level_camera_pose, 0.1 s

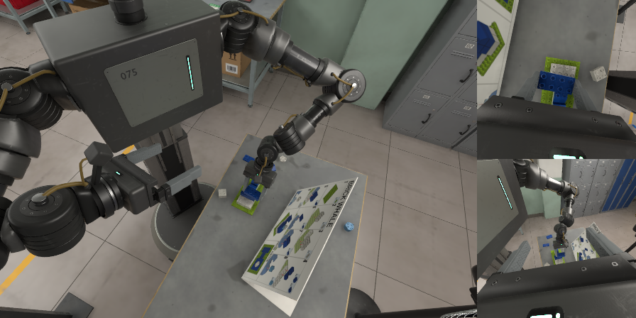R -116 386 265, 63 31 71, 77 -22 -60, 110. L 78 830 424, -20 93 -32, -85 0 53, 63. Base. Camera 1715, 2 82 57, 100 -3 0
R471597316563531571577478440110 L519708356480593468415500553063 B500500500

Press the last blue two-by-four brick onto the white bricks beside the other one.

L514711354482593467412500548053
